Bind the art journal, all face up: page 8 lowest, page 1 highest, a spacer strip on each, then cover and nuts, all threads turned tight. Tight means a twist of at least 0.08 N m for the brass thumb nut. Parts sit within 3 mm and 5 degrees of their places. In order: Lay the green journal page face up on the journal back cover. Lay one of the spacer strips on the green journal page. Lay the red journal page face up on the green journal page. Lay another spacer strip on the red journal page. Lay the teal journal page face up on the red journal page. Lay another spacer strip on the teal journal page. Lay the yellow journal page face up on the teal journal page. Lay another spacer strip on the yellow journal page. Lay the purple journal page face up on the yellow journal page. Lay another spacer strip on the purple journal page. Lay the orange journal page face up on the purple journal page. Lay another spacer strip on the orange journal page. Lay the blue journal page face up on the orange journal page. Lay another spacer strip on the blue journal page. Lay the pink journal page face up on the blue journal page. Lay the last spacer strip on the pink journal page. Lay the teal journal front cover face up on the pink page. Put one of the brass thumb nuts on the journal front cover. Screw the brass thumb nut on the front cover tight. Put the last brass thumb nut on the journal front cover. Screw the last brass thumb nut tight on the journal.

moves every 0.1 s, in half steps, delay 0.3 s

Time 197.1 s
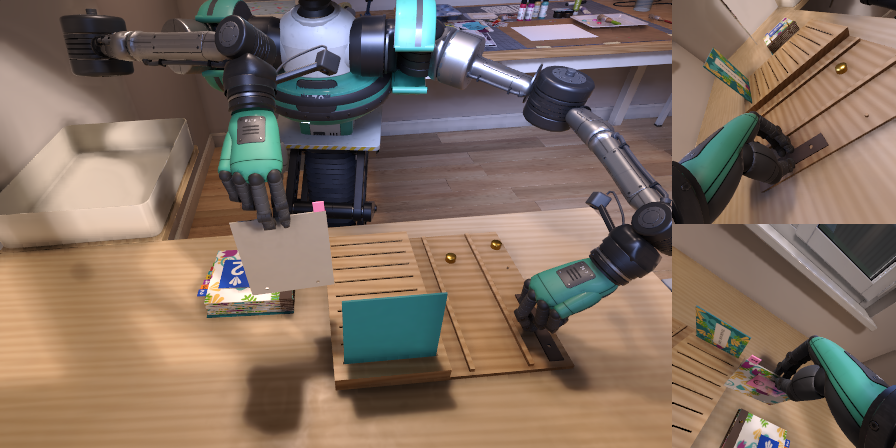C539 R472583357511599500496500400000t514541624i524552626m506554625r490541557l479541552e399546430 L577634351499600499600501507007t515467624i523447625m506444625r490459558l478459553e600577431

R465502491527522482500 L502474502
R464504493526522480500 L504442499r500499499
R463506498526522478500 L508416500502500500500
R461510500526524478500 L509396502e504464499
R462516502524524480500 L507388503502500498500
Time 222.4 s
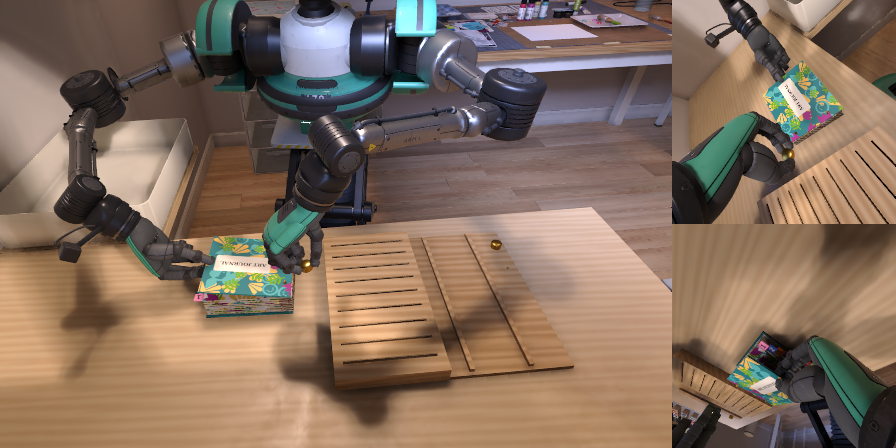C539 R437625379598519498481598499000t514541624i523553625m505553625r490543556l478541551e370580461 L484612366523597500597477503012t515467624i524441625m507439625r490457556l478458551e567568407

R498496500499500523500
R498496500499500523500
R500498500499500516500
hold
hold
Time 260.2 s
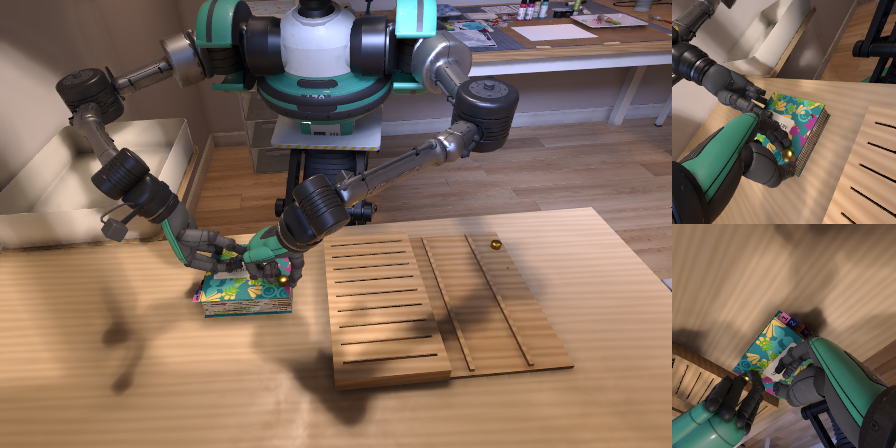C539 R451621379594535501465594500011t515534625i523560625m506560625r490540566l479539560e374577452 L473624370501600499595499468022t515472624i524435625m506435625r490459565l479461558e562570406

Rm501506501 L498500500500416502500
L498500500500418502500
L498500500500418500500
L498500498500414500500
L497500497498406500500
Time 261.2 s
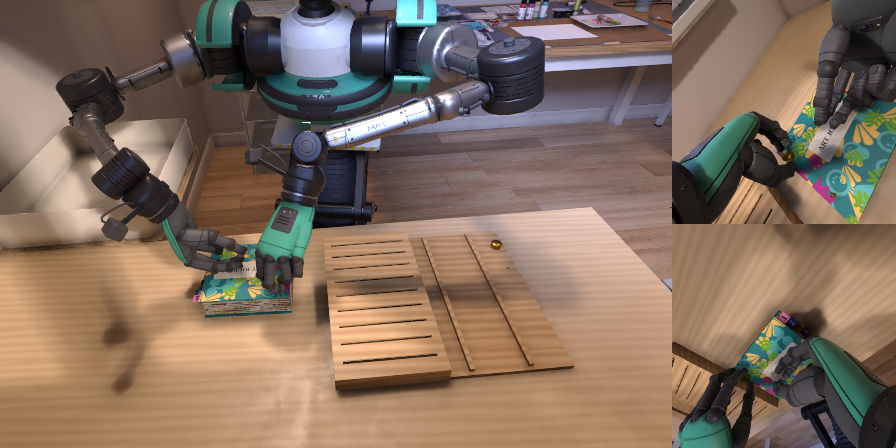C539 R451621379593536501464593500011t515534625i523560625m507560625r490540566l479539560e374577452 L472624370499600499527501596022t515472624i524435625m506435625r490460566l479461559e562557406

L500502500500392498500e401520495
L500502498500390498500
L498500498500390500500e409524507
Rm500507502 L498502500502404500500e421510511
L500500500502426500500e437494511
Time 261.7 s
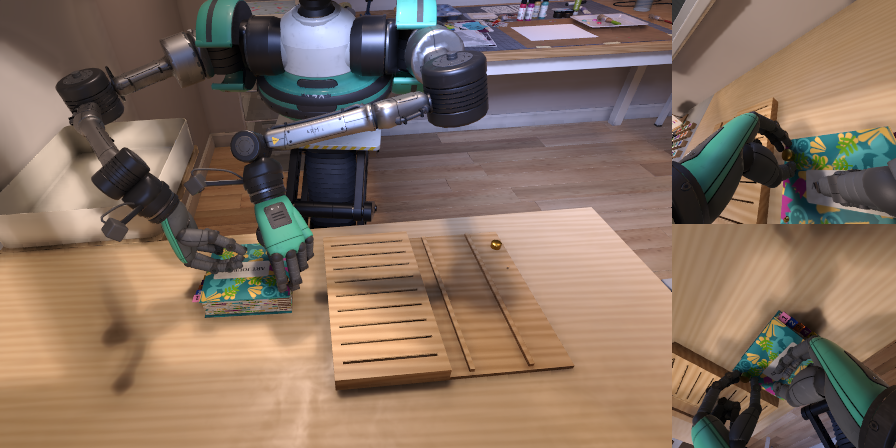C539 R451621379593536501464593500011t515534625i523560625m506560625r490540566l479539560e374576452 L472624370500600498431501572022t515472624i524435625m506435625r490460566l479461559e539561404

L500500500500454498500
L502500500500480500500
L500502500
L500500498500500500500
hold
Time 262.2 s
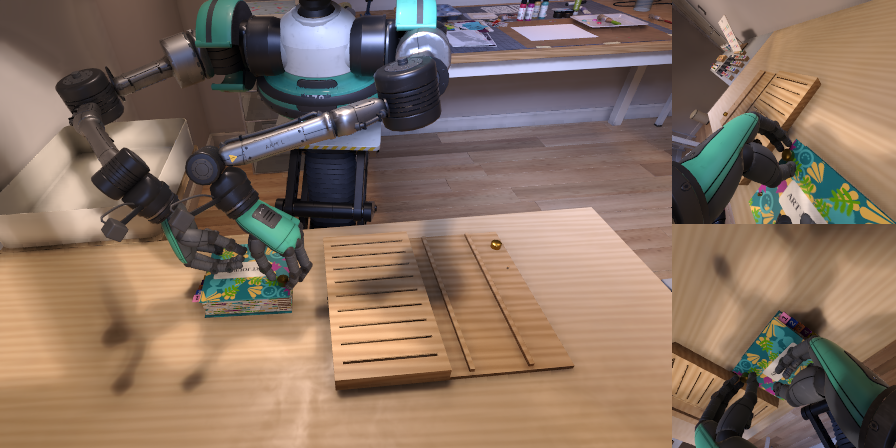C539 R451621379594535501465594500011t515534625i523560625m506560626r490540566l479539560e374577452 L472625370500600499406500533022t515472624i524435625m506435625r490460566l479461559e526562406

hold
Lt500495500i500504500m500504500
L502500500
Li500504500m500504500
Lt500501500i500504500m500504500
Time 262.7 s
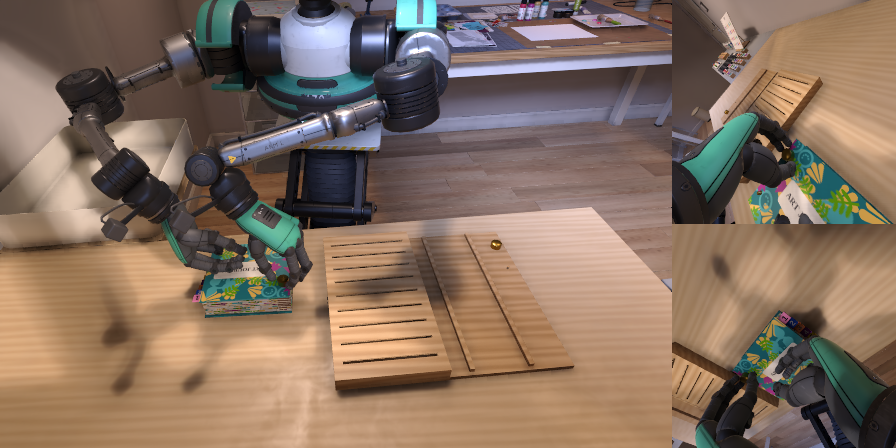C539 R451621379594535501465594500011t515534625i523560625m506560626r490540566l479539560e374577452 L472624370500600499406501533021t515471624i524436625m506435625r490460566l479461559e526562406

Li500504500m501500500
Lt500496499i500501500m500501500
Lt501490498i499501499m500502499r500500498l500500498
Rm501506501 Lr500500497
Lt501491498i499503499m500504499l501500497
Li500504499m500504498r500500497
L500500498500510500500i500505499r500500497l501499498
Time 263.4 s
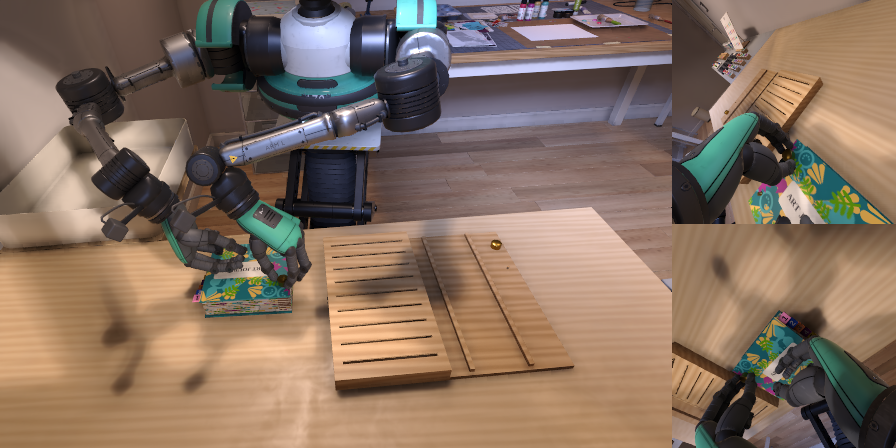C539 R451621379594535501465594500011t515534625i523560625m506560625r490540566l479539560e374577452 L472624370500600499406500533014t515468624i524439625m506439625r490460565l479461558e526562406

L500502498502528500500m500505498l500500498
L500502498502554500500r500500497l500500498e536476494
L500500500502582500500t500492498l500500498
Rm500507501 L502500500500600500500r500499497l500499498
L502502500500606500500t500490497l500499498e587470496
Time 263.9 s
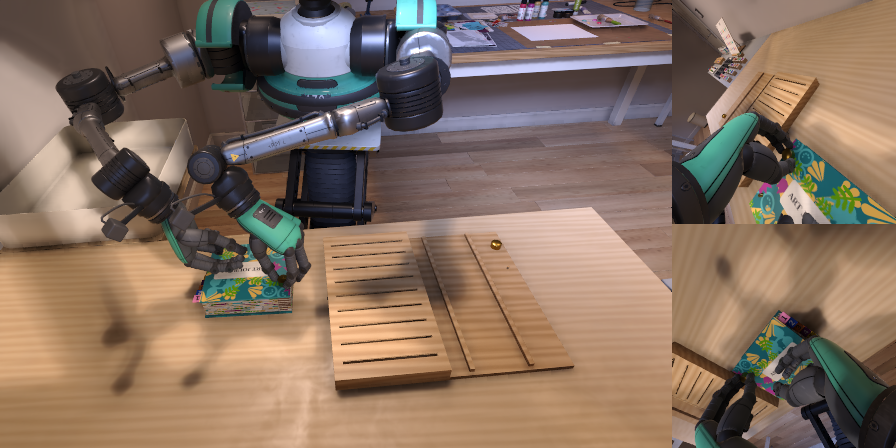C539 R451621379594535501465594500011t515534625i523560625m507560625r490540566l479539560e374577452 L472625370500600499411500545013t516467624i524440625m506439625r490460561l479460555e530560405

L500502500502608500500t500489497i499505498m500505498r500499498
Rm500507501 L500500500502608500500r500499498l500499499e593480506
L500500500502608500500l500499499
L500500500502606500500t499490497r499499499e587492516
L498500500502606500500
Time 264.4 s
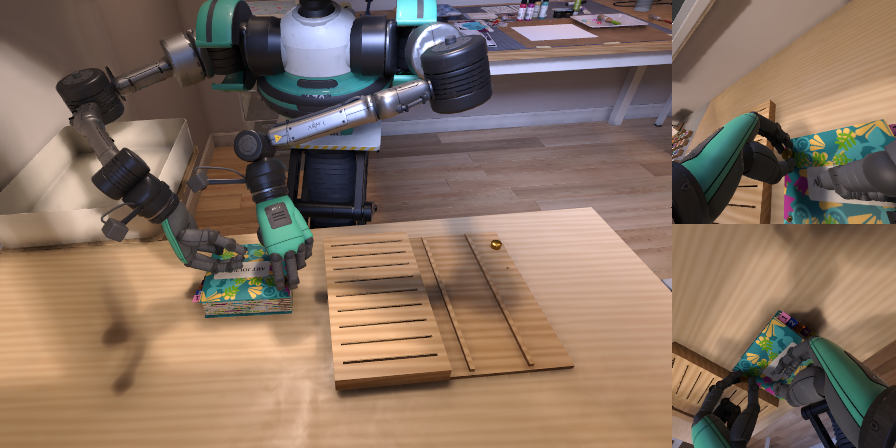C539 R451621379594535501465594500011t515534625i523560625m506559625r490540566l479539560e374577452 L472624370500600499478501598012t516467624i524440625m506439625r490459557l478459552e551553405

Rm500508502 L498500500502608502500e565500519
L500502500502602502500e544494515
L500500498500588502500
L498500498500578502500
L498498498500576502500
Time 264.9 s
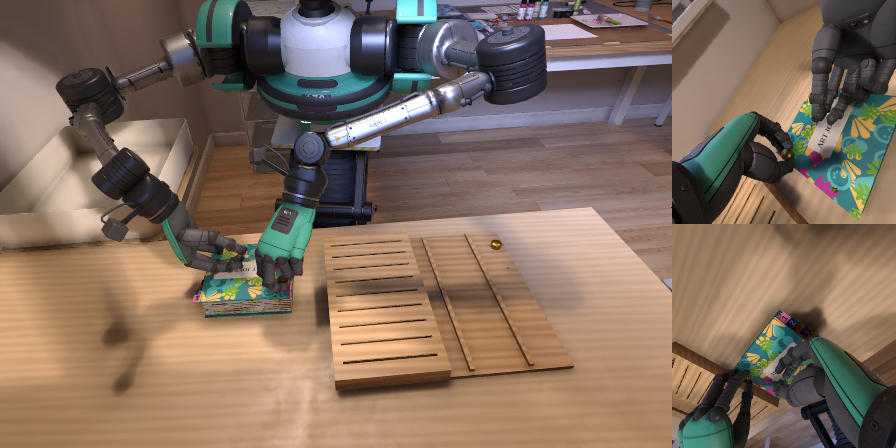C539 R451621379594535501465594500011t515534625i523560625m506560625r490540566l479539560e374576452 L473624370501600500566500575012t515466624i524440625m506438625r490458556l478458551e568551409

L498498498500580502500e503578493
L498500498500582500500e488598490
L498500498502592500500
L498500500502602500500
L498500500500608500500
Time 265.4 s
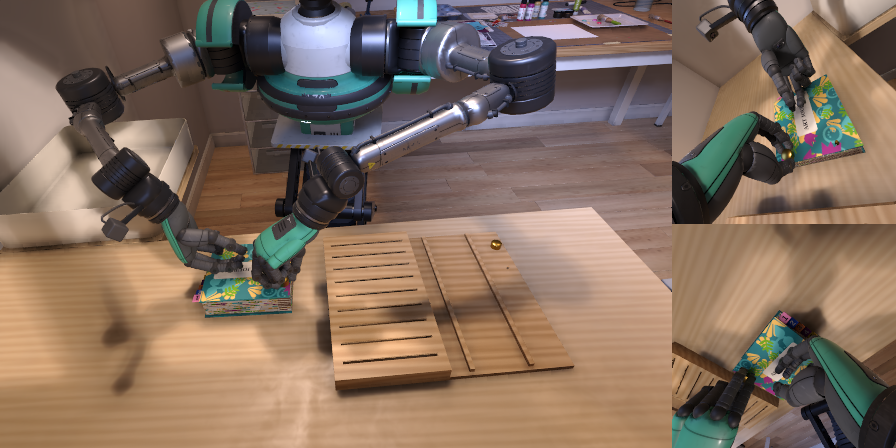C539 R451621379593536501464593500011t515534625i523560625m506560625r490540566l479539560e374576452 L473624370500600499599500515013t515467624i524441625m506439625r490458556l478458551e570565408

L498500500500608500500
L498500500502610498500t501489497i499504499r500499500e379500489
L498500500502610498500e366484496
Rm501507502 L498500500499610496500
L498500500499608496500
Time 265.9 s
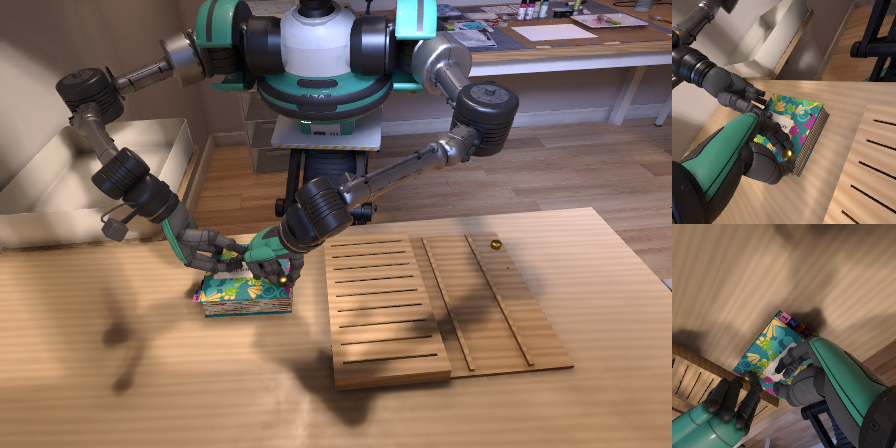C539 R451621379593536501464593500011t515534625i523560625m506560625r490540566l479539560e374576452 L473624370499600499575500433012t515467624i524441625m506439625r490458556l478458551e548573404

L498498502501588496500
L500498502501564496500
Rm500506501 L500498500499536496500
hold
Rm500506501
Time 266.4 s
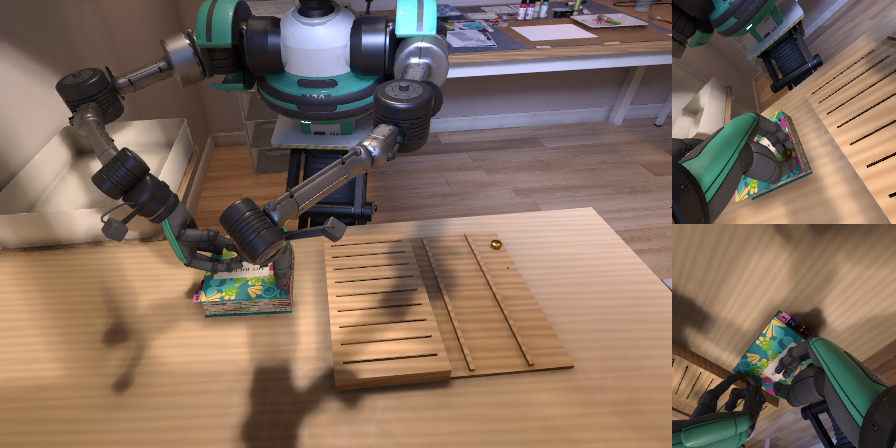C539 R451621379593536501464593500011t515534625i523560625m506561626r490540566l479539560e374576452 L473625370499600500499500400012t516468624i524440625m506440625r490457556l478458551e519571408

hold
Lt499491497i499503499m500503498
Rm501506500 Lt500496499i500501499m500501499
Lt500501500i500499500m500499500
Rm501506501 Lt500501500i500499500m500499500
L500500500t500502500i500498500m500498500
Lt500502500i500497500m500497500
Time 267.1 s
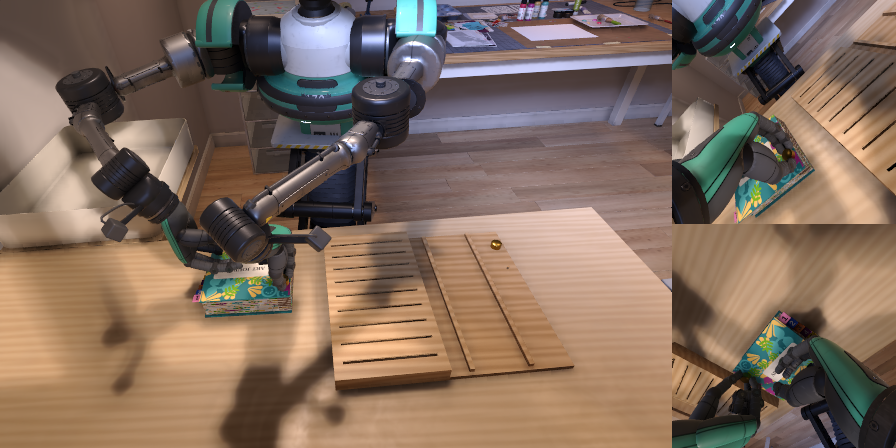C539 R451621379593536501464593500011t515534625i523560625m506559625r490540566l479539560e374576452 L473625370499600500488500401014t517468625i524440625m506440625r490457556l478458551e516570409

Lt500502500i500497500m500497500
hold
Lr500501502l500501502
Rm500507501 L502500498500484500500t499500499i500499500m500499500r501503504l500501503
L500500498500464500500t499500500r500502506l501502506e546498484
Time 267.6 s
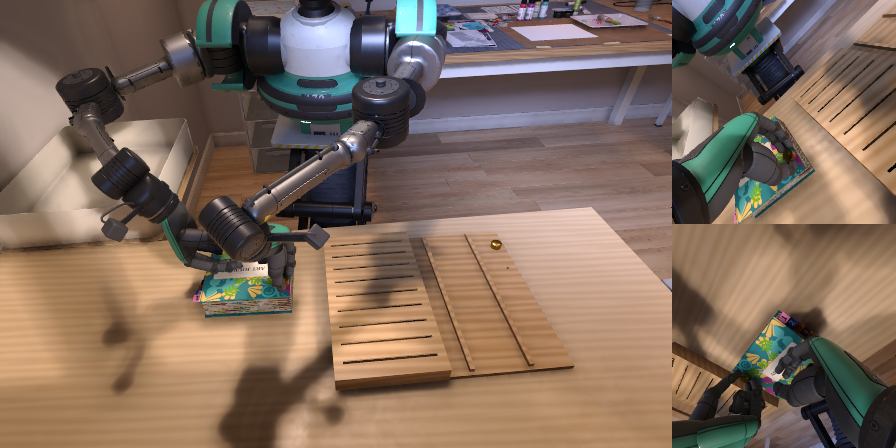C539 R451621379593535501465593500011t515534625i523560625m507560625r490540566l479539560e374576452 L473625370500600499488499401021t517472625i524436625m506436625r490457556l478458551e516570409

L502502498500436500500m500499501r500501503
L502502500500414502500t499500500r500500502l500500503
Rm500507502 L502500500498400502500r500500502l500500502e635506479
L500498500498396502500
Rm500507502 L500498500500394502500r500500502
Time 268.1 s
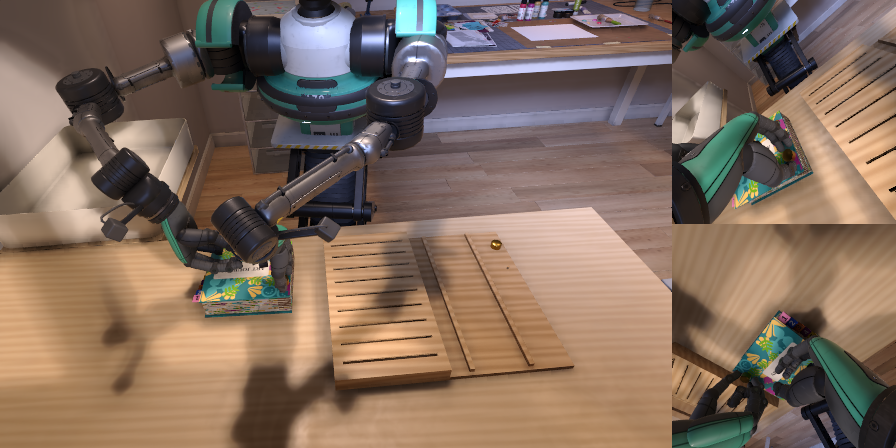C539 R451621379594535501465594500011t515534625i523560625m506559625r490540566l479539560e374577452 L473625370501600499519499402022t516472625i524435625m506435625r490460562l479461557e531571405

L500500500501394504500r500500502l501500501e617498510
L500500498500396502500r500500502
L500500498498396502500e588472518
L498500500498402502500r500500501
L498498500498408502500
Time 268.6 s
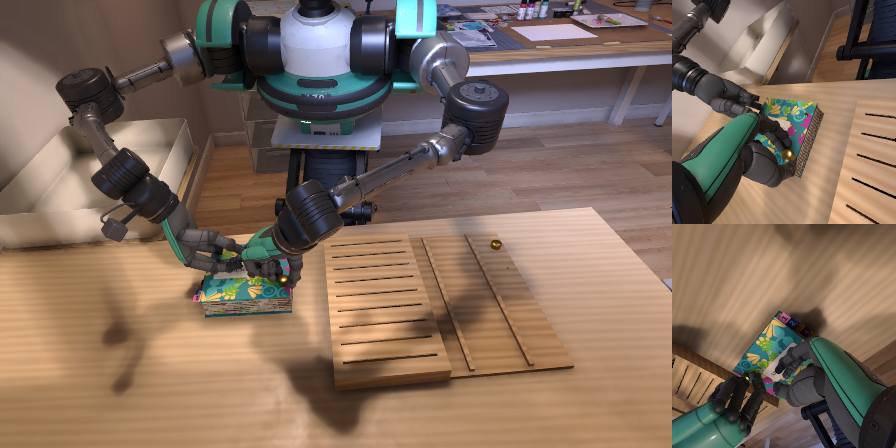C539 R451621379594535501465594500011t515534625i523560625m506560626r490540566l479539560e374576452 L473624370501600499589499455022t515472624i524435625m506435626r490460565l479461559e561570406

L498500500498414502500e527446511
L498500500500418502500
Rm501506501 L498500500500418502500e500470502
L498500498500414500500
L498500498498408500500
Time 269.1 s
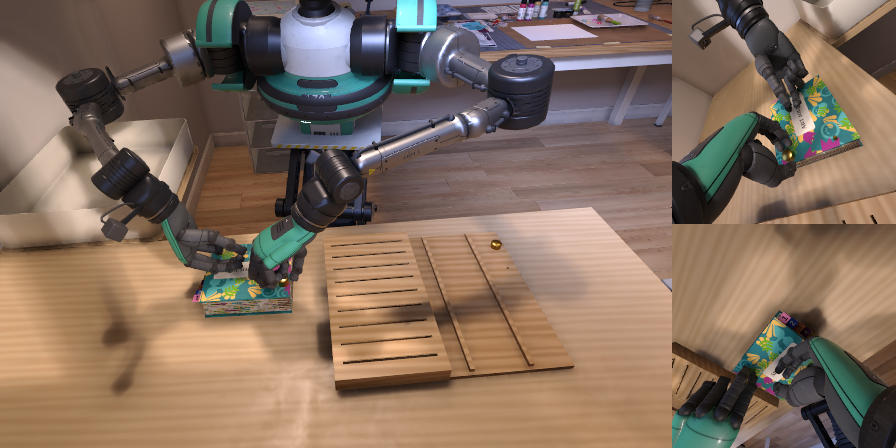C539 R451621379593535501465593500011t515534625i523560625m506560626r490540566l479539560e374577452 L473624370500600499594500534022t515472624i524435625m506435626r490460566l479460559e572559409

L497500497498404500500
L499500496498398500500e439496482
L500500498500396500500
Rm500506501 L500500498500394498500e410500482
L500502498500394498500
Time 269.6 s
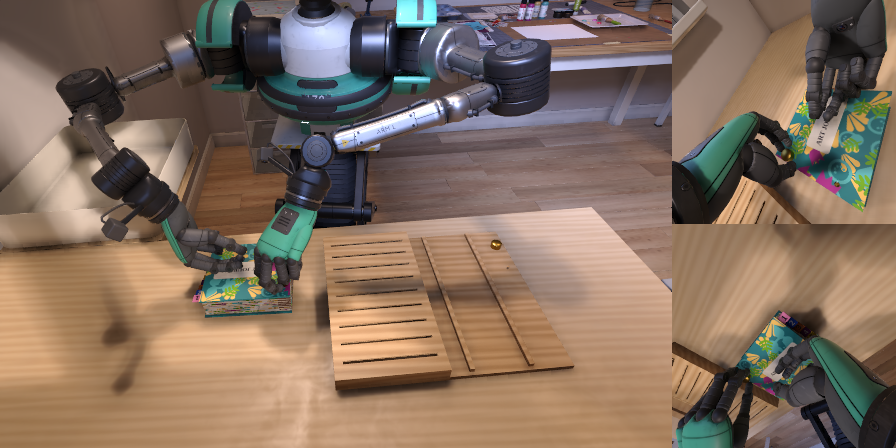C539 R451621379593536501464593500011t515534625i523560625m507560625r490540566l479539560e374577452 L472624370499600499535501594022t515472624i524435625m506435626r490460566l479460559e564557407

L500502498500394498500
L500500498500396498500e405524498
L498500500500396498500
L498500500500396500500e410512509
L500504500502396500500e415500514
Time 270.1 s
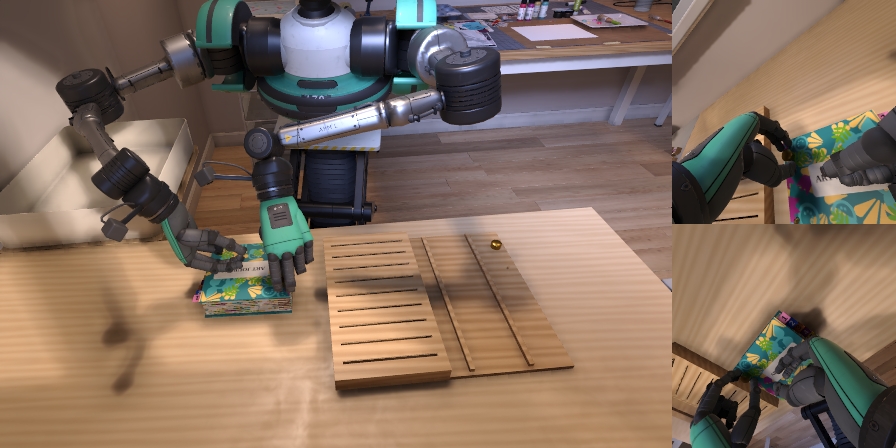C539 R451621379593536501464593500011t515534625i523560625m506560625r490540566l479539560e374577452 L472624370499600499455501590022t515472624i524435625m506435626r490460566l479460559e542561404

Rm500507501 L502500498500396500500
L502500500500396500500e430516519
L502502502500396500500e431502523
L500502500500398500500e432490527
L498502500500420500500e438476528
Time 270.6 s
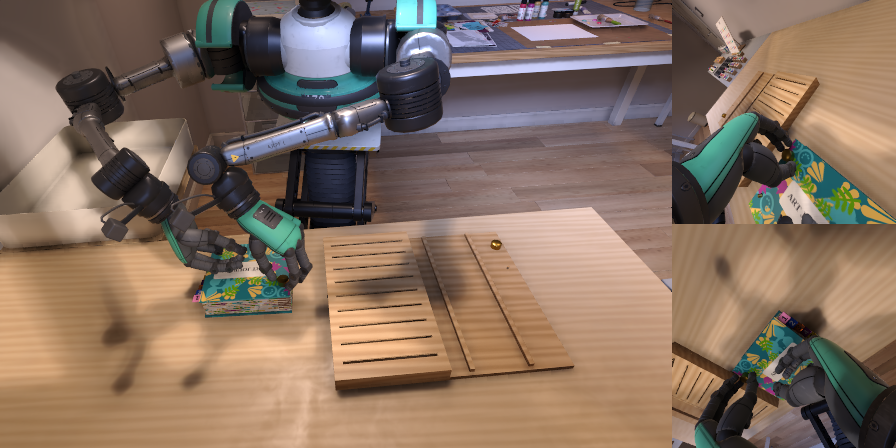C539 R451621379594535501465594500011t515534625i523560625m506559625r490540566l479539560e374577452 L472625370500600499402500519022t515472624i524435625m506435626r490460566l479460559e522564407

L500500498500448500500e451468527
L502500498500466500500
L500500498500476502500m500502499
L498500498500488502500
L500500498500496500500
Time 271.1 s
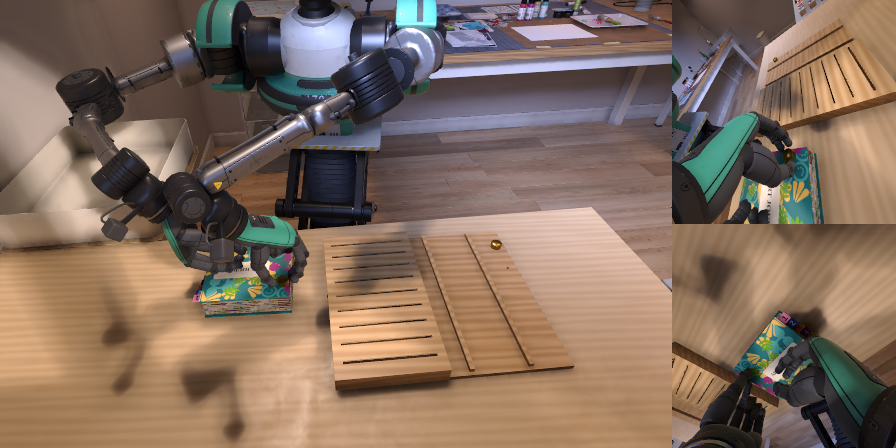C539 R451621379593536501464593500011t515534625i523560625m506560625r490540566l479539560e374576452 L472625370501600499412500453023t515472624i524435625m506433626r490460566l479460559e508559413

hold
Rm501507502
hold
Lt500496500i500503500m500504500
L500500498t500495500i500504500m500505500
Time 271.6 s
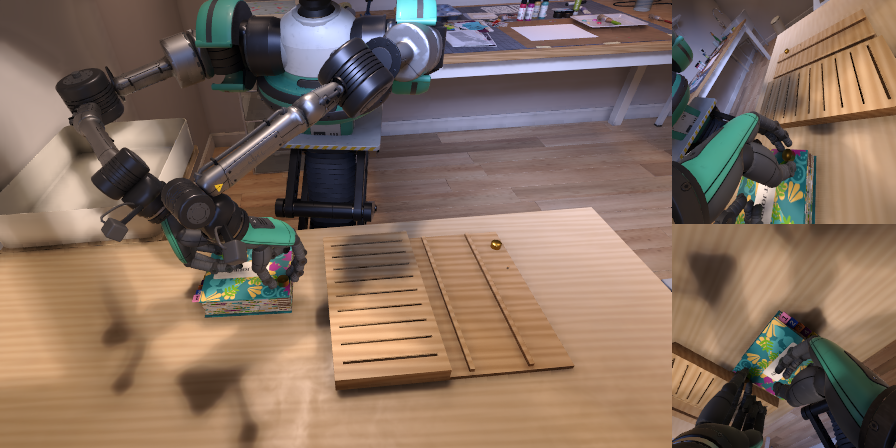C539 R451621379593535501465593500011t515534625i523560625m506560625r490540566l479539560e374577452 L472625370500600499416500446022t515472624i524435625m506435625r490460566l479460559e506558415

Li500504500m500505500
Rm500506501 Lt500501500i500504500m500505500
Li500504500m499500500
Li500502500m500499500
L498500498t501494499i499501500m500503499
Lt501489498i499502499m500505498r500500497l500500498
Rm500506501 Lt501493499i499501499m500504499
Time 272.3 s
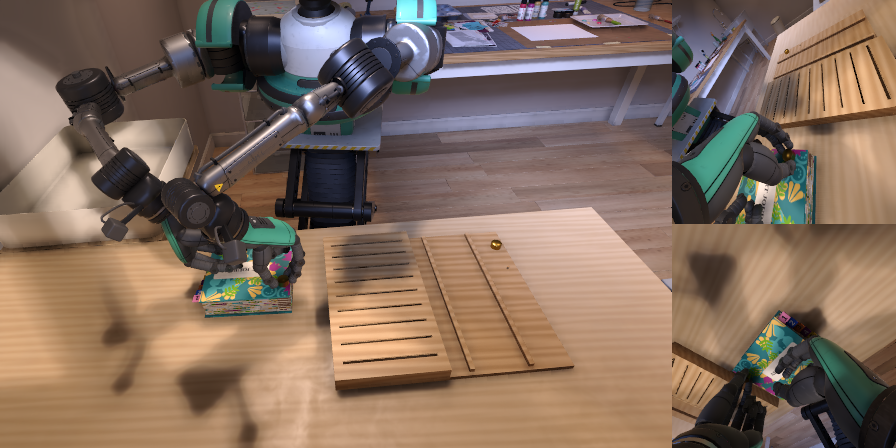C539 R451621379593535501465593500011t515534625i523560625m506560626r490540566l479539560e374577452 L472625370500600499416500446016t515471624i524441626m506439626r490460566l479460559e506558415

Li499503498m500504498r500500497l500500497
L500500500500506500500t500494498i499504498r500500497
L500500500500524500500t500493498m500505498r500500497l501499498
L500502500502548500500i499504499r500500497l501499498e521476491
Rm500506500 L500502500502578500500r500500497l500499498e540474479
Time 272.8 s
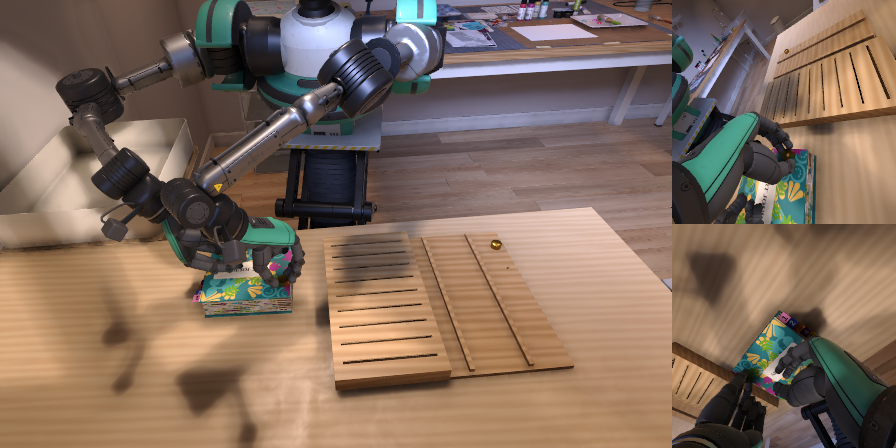C539 R451621379593535501465593500011t515534625i523560625m506560625r490540566l479539560e374577452 L472625370500600499415500447013t515468624i524440625m506440625r490460562l479460556e506558415

L500502500502598500500t500492498r500499497l500500498e562474472
L498500500502606500500t500490497l500500498e573486470
Rm501507502 L496502501502608500500t500489497i499505499m499505498l500499498e581504468
L496500499500608500500r499499499e584500474
L496500499500608500500t499490497i499507498l500499499
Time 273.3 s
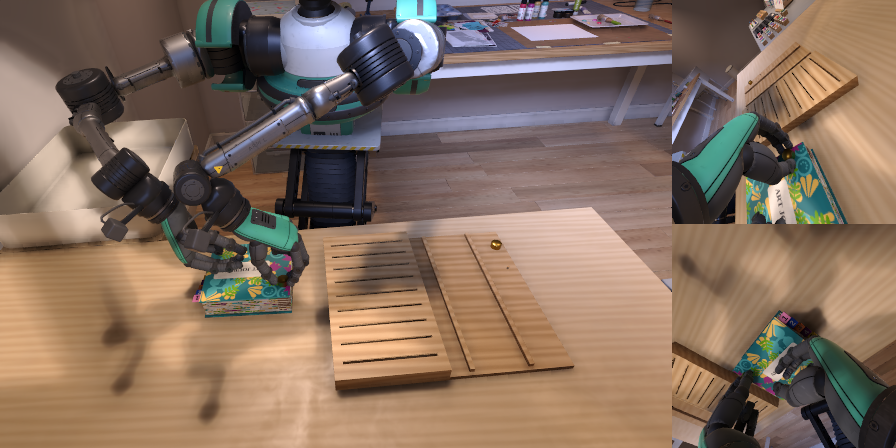C539 R451621379594535501465594500011t515534625i523560625m506559624r490540566l479539560e374577452 L472625371500600500401500512013t516468624i523440625m507441625r490459558l479459553e518552410

L496500499500606500500t499491497m500506497r500499499
Rm500507502 L496502501502606500500
L498502500502606500500e584472500
L498502500502608500500i499506498m500508497r500499499
L498500500502608500500e592484509
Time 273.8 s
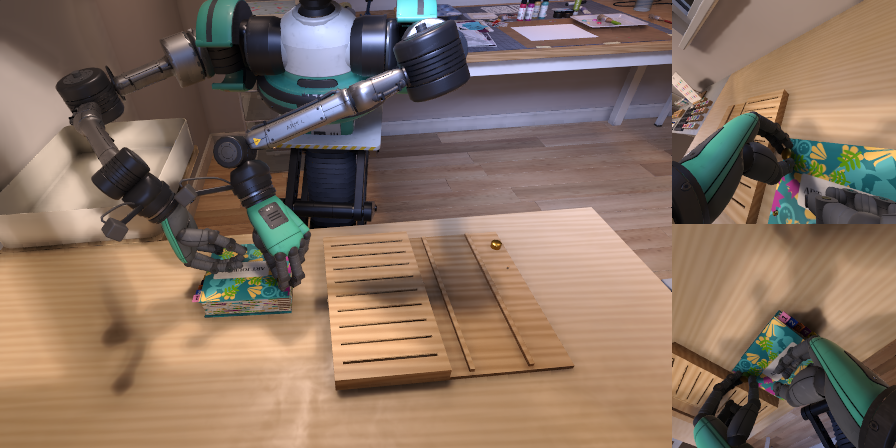C539 R451621379593536501464593500011t515534625i523560625m506560625r490540566l479539560e374576452 L472625370500600499451501587012t514466624i524440625m506439626r490458557l478458551e539548406

L498500500502608502500
L498500500502608502500e583500515
L498500500502602502500
L498500500502590500500
L498500500500580502500t503489497i499503499
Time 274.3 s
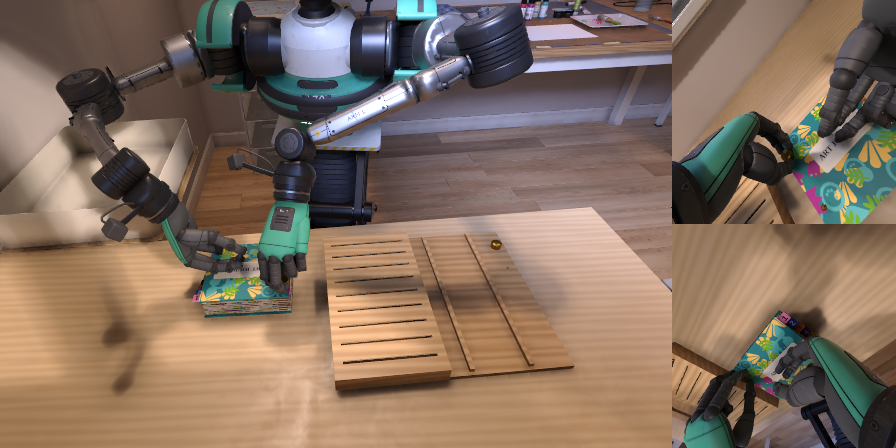C539 R451621379593536501464593500011t515534625i523560625m506560626r490540566l479539560e374577452 L472624370501600499542500591012t513468624i523441625m506440625r490457556l478458551e561546408

Rm501506501 L498498498500576502500
L498498498500572502500
L498498498500570500500e517576492
L498498500500576500500e506604490
Rm500506501 L500500500502588500500m500504498
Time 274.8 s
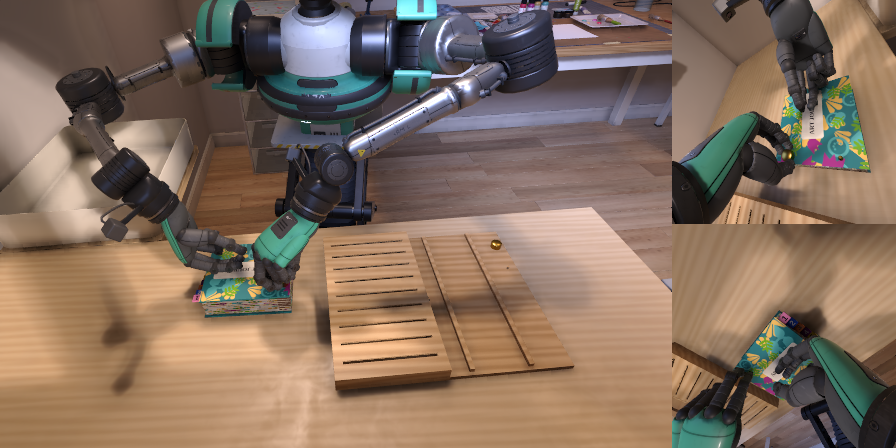C539 R451621379593536501464593500011t515534625i523560625m506560626r490540566l479539560e374576452 L472624370500600499594500535013t515469624i523441625m506441625r490457556l478458551e569551409

L500500498502598500500
L500500500502606500500
L498500500502602500500t499489497
L498500500502582500500
L500498500500556498500
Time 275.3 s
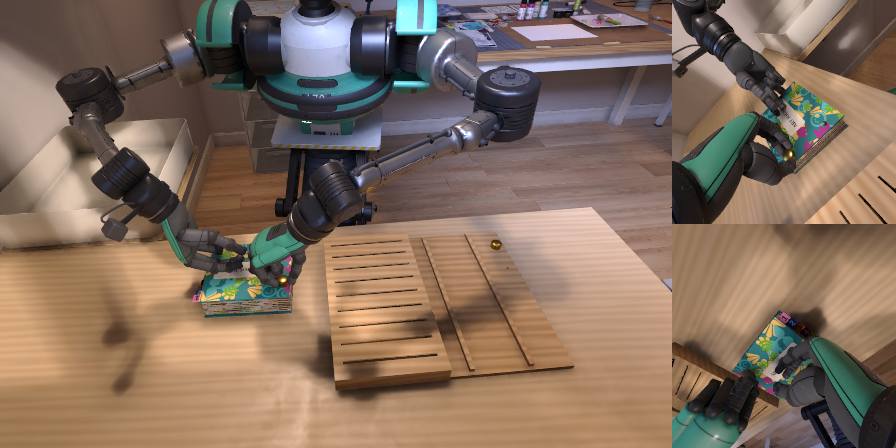C539 R451621379593536501464593500011t515534625i523560625m506560625r490540566l479539560e374576452 L473624369500600499594500466013t516468624i523440625m506441625r490457556l478458551e562570406

L500498502500530498500
Rm501506501 Lt497489497i500505499
hold
hold
Lt498492498i499502499m500503499
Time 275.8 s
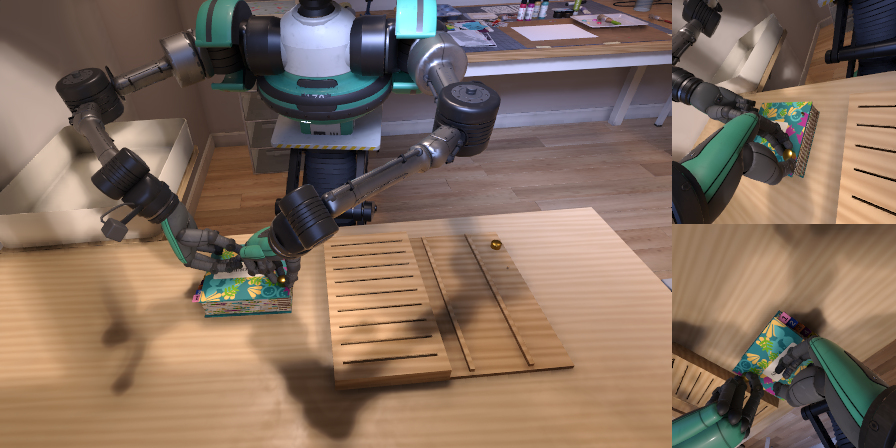C539 R451621379593536501464593500011t515534625i523560625m506560625r490540566l479539560e374576452 L473624370499600499571500429013t516468624i523440625m505441625r490457556l478458551e550572404

Lt500498500i499500500m500501500
Rm500506501 Lt500501500i500499500m500499500
Lt500501500i500498500m500498500
L502502498t500501500i500497500m500498500
Lt500502500i500497500m500497500
Lt500502499i500497500
Rm500507501
Lt499500500m500498500r500500503l501502502
Li500499500m501498500r500501504l500501503
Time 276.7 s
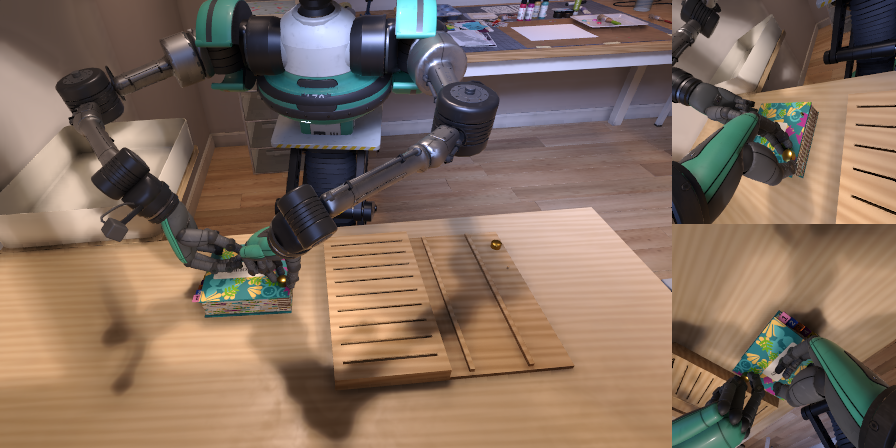C539 R451621379593535501465593500011t515534625i523560625m506559625r490540566l479539560e374576452 L473624370500600499571499429019t516472625i523437625m505438625r490457556l478458551e549572404

L500500500500496500500m501498500r500502507l501502506
Rm501508502 L500500500500480500500r500501504
L500500498500458500500r499500504l500500503e546494504
L500500498500432500500r500500502l500500502
L500500498500414500500r500500502l500500502
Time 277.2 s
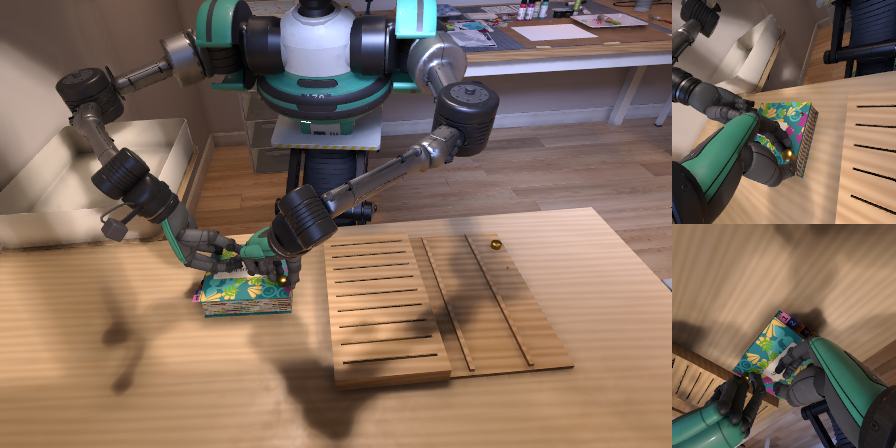C539 R451621379593535501465594500011t515534625i523560625m506559624r490540566l479539560e374576452 L473624370500600499572499431022t516472625i523435625m506435625r490459562l479460556e551572404

L500500500500406502500e579472518
Rm500508502 L500500500498406502500r500501501
L500500500498410502500r500501501
L498498500500416502500
L498500500500418502500r500500501
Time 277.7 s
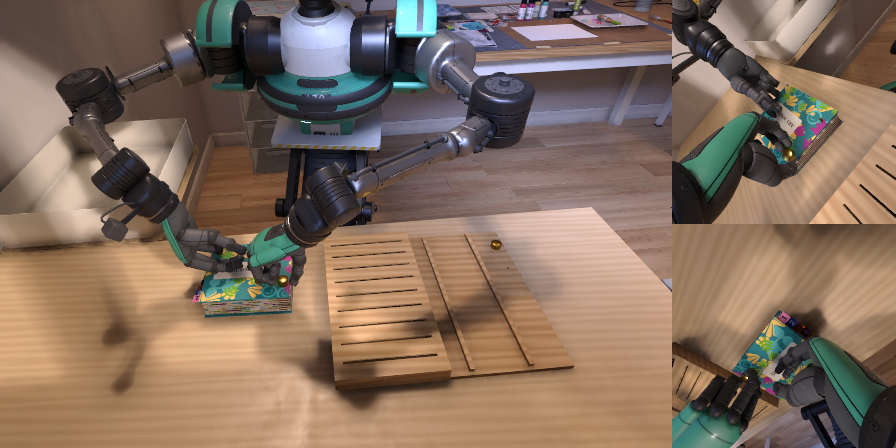C539 R451621379593536501464593500011t515534625i523560625m507560625r490540566l479539560e374576452 L473624370500600499600499490022t516472625i523435625m506435625r490459565l479461559e568567408

L496500501500418500500e502490502
Rm500507501 L498500498500416500500e495518497
L497500497500410500500
Rm500506501 L499500496498404500500
L498500498498402500500
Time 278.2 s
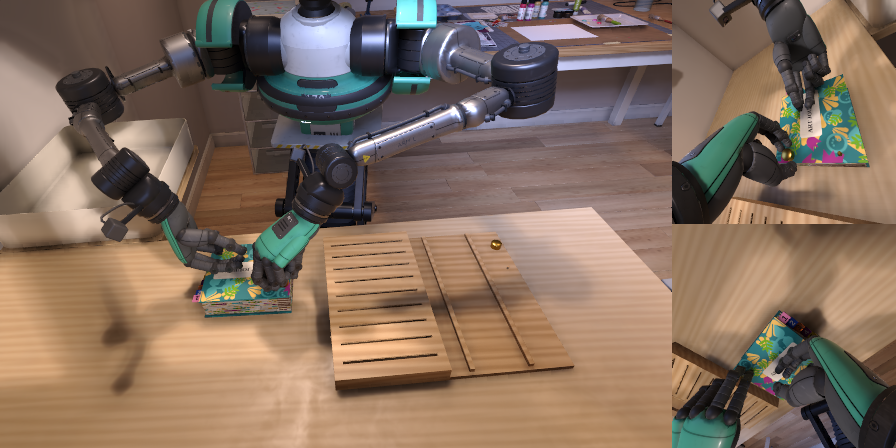C539 R451621379594535501465594500011t515534625i523560625m506560626r490540566l479539560e374576452 L473624370500600500576500565022t516472625i523435625m506435625r490460566l479460559e572561409

L498500498498410500500e437502483
L498500498500430498500
L500500498500454498500
hold
hold
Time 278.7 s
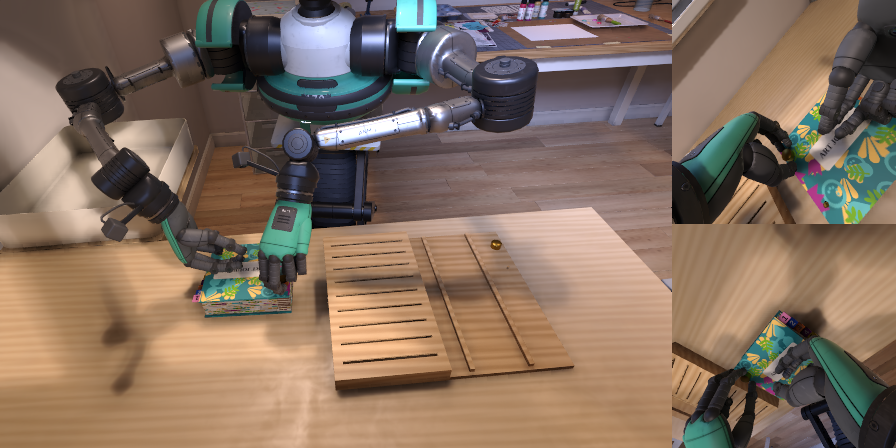C539 R451621379594535501465594500011t515534625i523560625m506560625r490540566l479539560e374576452 L472624370499600499511501599022t516472625i523435625m506435625r490460566l479460559e560563405

hold
Lt499494500i500505500m500505500
L500502498
Lt500494500i500505500m500505500
Lt500499500i500505500m500500499
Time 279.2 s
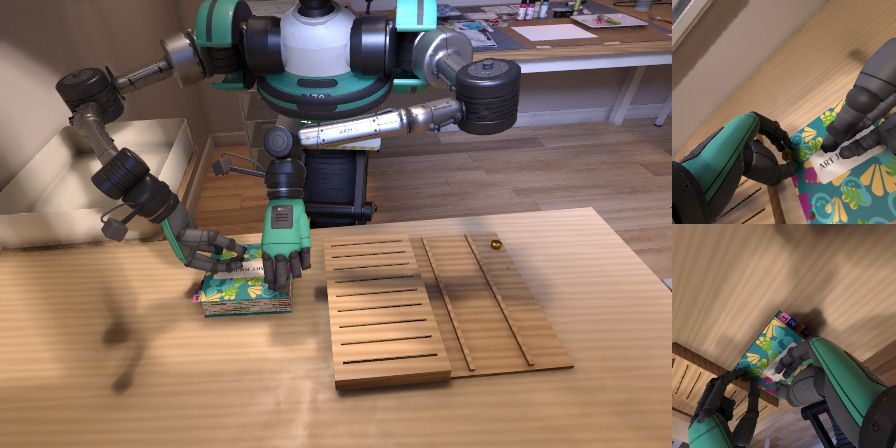C539 R451621379593536501464593500011t515534625i523560625m506560625r490540566l479539560e374576452 L472624370500600499501501600020t515471625i523436625m506436625r490460566l479460559e557563405

Rm501506501 Lt500497499i500501500m500501499
Lt501493498i500502499m500504499r500500499
Lt501488496i499503498m500506498r500500497l500500498
Lt501490497
Lr500500497l501500497
Li499504499r500500497
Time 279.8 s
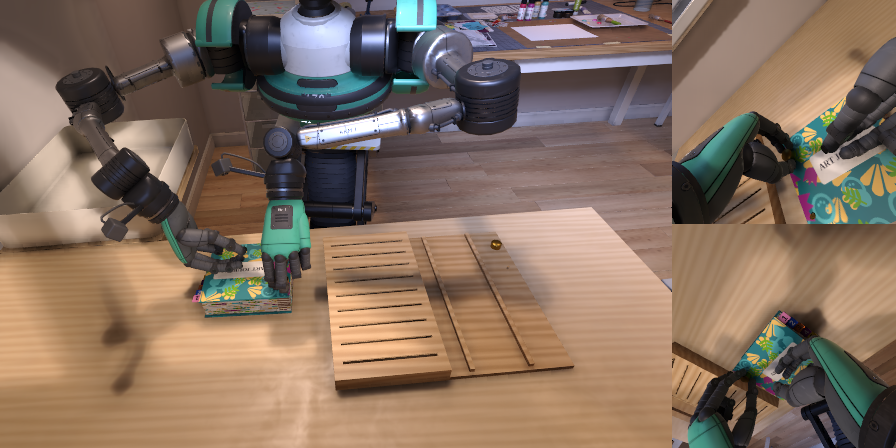C539 R451621379593536501464593500011t515534625i523560625m507560625r490540566l479539560e374576452 L472625370500600499501501600013t515467625i524440625m507438626r490460565l479460559e557563405

Lr500500497l501499498
Lt500490497r500500497l500500498
Rm500507501 Lr500500497l500500498
Ll500500498
Rm500507502 Lm499506498r500499497l500499498
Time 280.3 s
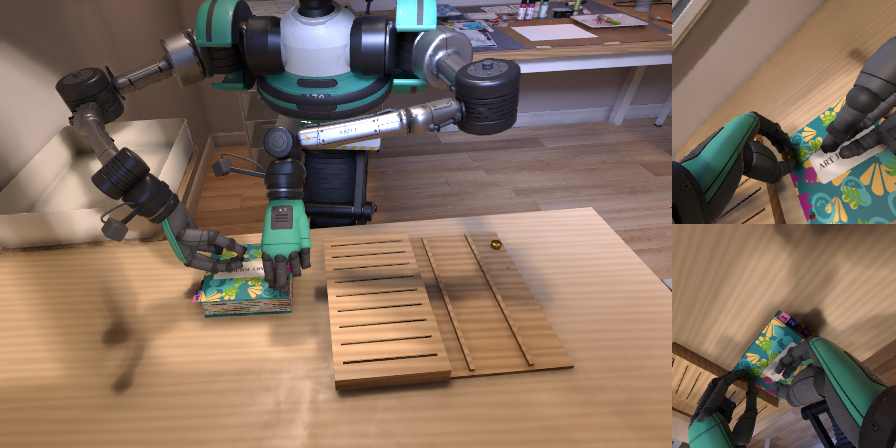C539 R451621379593536501464593500011t515534625i523560625m507560625r490540566l479539560e374576452 L472625370500600499502501600013t515467624i523440625m507438625r490460561l479460555e557563405

Rm500507502 L500500498500506500500t501484495i499507498m499508497r500499498l500499498
L500500498500520500500t502477491i499511496m499512495
L500500498500534500500t502476491r499499499l500499499
L502500498500540500500i498510496
L500498498500540500500t501474490i497510496m500513494r499498499e532492507
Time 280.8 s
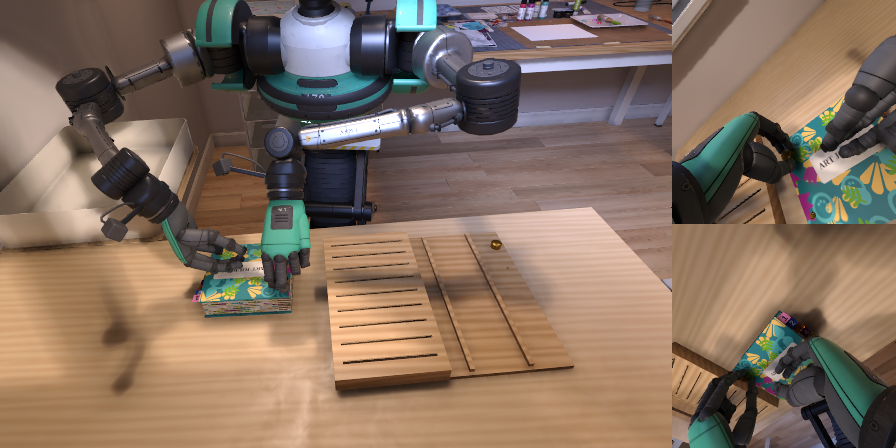C539 R451621379594535501465594500011t515534625i523560625m506560626r490540566l479539560e374576452 L472625370500600499507501600012t515467624i524441625m506439625r491459557l478459552e558563405

Rm500506501 L500498498500540500500
L500498498500540500500t498475490i498511496
Rm500506501 L500498498500540500500
L500498498500540500500
L500498498500540500500t495475490
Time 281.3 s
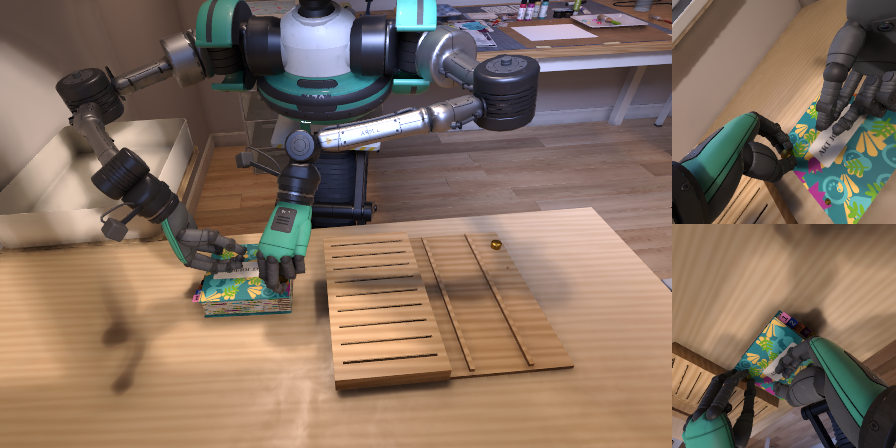C539 R451621379593535501465593500011t515534625i523560625m506560626r490540566l479539560e374576452 L472625370500600499541501591010t519465624i523441625m506439625r490457556l478458551e566563407

L498498498500540502500e518494506
L498498500500540502500
L498498500502540500500
L498498500502540500500t494476489
L498498500500534500500
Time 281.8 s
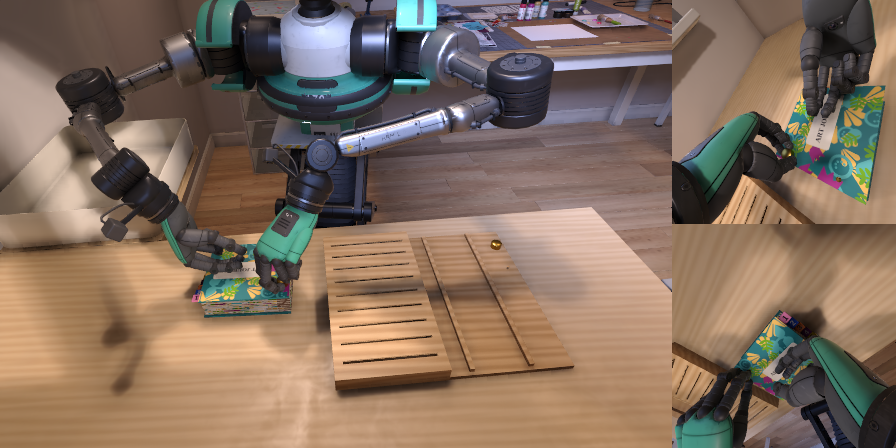C539 R451621379593536501464593500011t515534625i523560625m506560625r490540566l479539560e374577452 L473625370500600499569501572009t519464624i524441625m506440625r490457556l478458551e571562409

hold
Lt492476489
hold
L498498502500502500500
hold
